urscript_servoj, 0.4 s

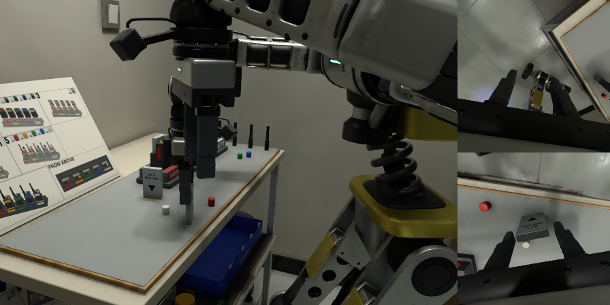R joints 92 5 -103 89 -88 77 -98, 399 48 878, 0 0 -100, -2 100 0, 63. L joints 101 77 -82 118 -78 105 62, 350 336 1039, 0 0 -100, 33 -94 0, 54. Torso joints 393. Base. Camera 312 781 1180, 0 -96 -28, -100 -2 4
servoj([1.6042, 0.0881, -1.8064, 1.5575, -1.5320, 1.3386, -1.7041]) # right
rq_move(108) # right
servoj([1.7660, 1.3486, -1.4270, 2.0589, -1.3694, 1.8403, 1.0811]) # left
rq_move(129) # left
set_torso([0.393])
set_base([0.000, 0.000, 0.0000])

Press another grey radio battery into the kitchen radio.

servoj([1.5910, 0.0857, -1.8159, 1.5533, -1.5448, 1.3269, -1.7073]) # right
set_base([0.000, 0.000, -0.0001])
